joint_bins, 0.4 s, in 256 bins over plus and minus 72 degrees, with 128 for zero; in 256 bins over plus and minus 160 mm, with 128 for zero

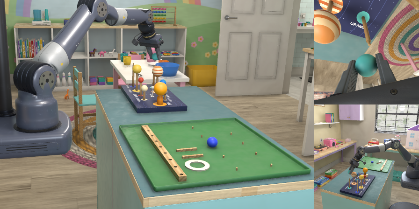R joints -41 57 35 1 59 -1, 613 481 182, 35 32 -88, -67 75 0, 34. Torso joints 447. Base. Camera 104 -1400 523, 26 92 -29, 97 -26 3

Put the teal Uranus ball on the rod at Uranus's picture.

126 132 127 127 126 130 0 128 128 128 128
